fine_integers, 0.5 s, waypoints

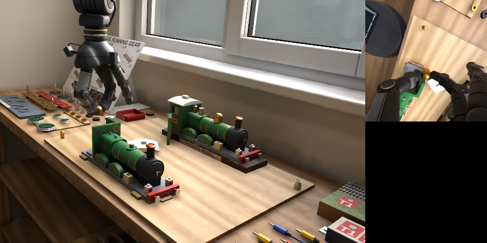R 514 171 131, 3 2 -100, 83 55 3, 20, tips 0 -23 175, 30 103 173, 0 20 178, -30 103 173. Camera 260 -745 397, 47 83 -30, 88 -47 7
51426,17113,13070,14749,27542,420,1962,0,-2310,17538,3034,10318,17261,0,1982,17752,-3034,10320,17264

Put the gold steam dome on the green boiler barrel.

52982,3091,15459,13164,28360,583,465,0,-1510,17338,3034,9543,17588,0,784,17352,-3034,9732,17571
